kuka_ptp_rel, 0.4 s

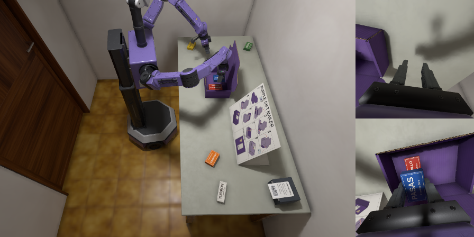R joints 124 34 56 88 -33 -95 81, 549 -183 124, 0 0 -100, 17 99 0, 49. L joints 146 20 34 107 -43 -50 59, 542 122 117, 34 -6 -94, 17 99 0, 37. Torso joints 619. Base. Camera 113 -1143 1193, 7 53 -85, 99 -16 -1

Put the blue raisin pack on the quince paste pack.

R: PTP_REL {A1 -3.06, A2 0.00, A3 -1.31, A4 1.07, A5 -4.24, A6 5.05, A7 -1.22}
R: GRIP(39.1)
L: PTP_REL {A1 -0.09, A2 -0.09, A3 0.05, A4 -0.14, A5 0.06, A6 -0.06, A7 0.00}
